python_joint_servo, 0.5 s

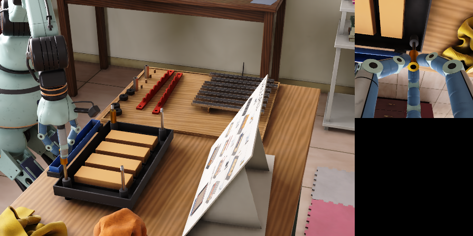R joints 51 48 52 8 74 58, 403 -502 923, 0 1 -100, -35 -94 -1, 11, tips 0 -14 146, 11 6 146, -12 7 146. Torso joints 211. Base. Camera 1011 -1388 1585, -29 82 -48, 94 33 -1
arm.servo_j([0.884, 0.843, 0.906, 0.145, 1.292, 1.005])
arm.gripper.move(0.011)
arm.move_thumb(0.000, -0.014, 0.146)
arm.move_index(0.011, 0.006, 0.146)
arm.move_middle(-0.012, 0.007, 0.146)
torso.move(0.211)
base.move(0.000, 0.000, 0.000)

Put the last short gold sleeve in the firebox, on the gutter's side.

arm.servo_j([0.879, 0.866, 0.941, 0.147, 1.234, 1.002])
arm.gripper.move(0.000)
arm.move_thumb(0.000, -0.001, 0.140)
arm.move_index(-0.002, -0.003, 0.138)
arm.move_middle(0.002, -0.003, 0.137)
